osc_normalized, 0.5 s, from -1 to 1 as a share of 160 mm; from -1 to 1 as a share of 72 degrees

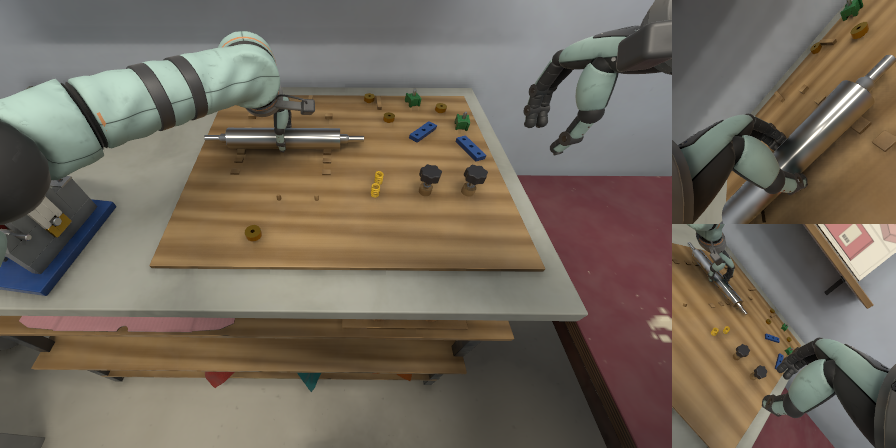R 518 -227 204, 0 -1 -100, 100 10 0, 34, tips 13 16 104, 17 62 105, 4 63 106. L 745 102 30, 0 0 -100, -100 1 0, 38, tips 12 -13 105, 18 -63 106, 3 -63 105. Base. Head 0 34. Camera 234 -1 400, 62 0 -78, 0 -100 0

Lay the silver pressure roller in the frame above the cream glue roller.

[0.000, 0.000, 0.000, 0.000, 0.000, 0.000, 0.16, 0.000, 0.000, 0.000, 0.000, 0.000, 0.000, 0.000, 0.000, 0.000, 0.000, 0.000, 0.000, 0.000, 0.000, 0.000, 0.56, 0.025, -0.234, -0.093, -0.006, 0.149, -0.056, 0.006, 0.077, -0.032, 0.000, 0.000, 0.000, 0.000, 0.000]
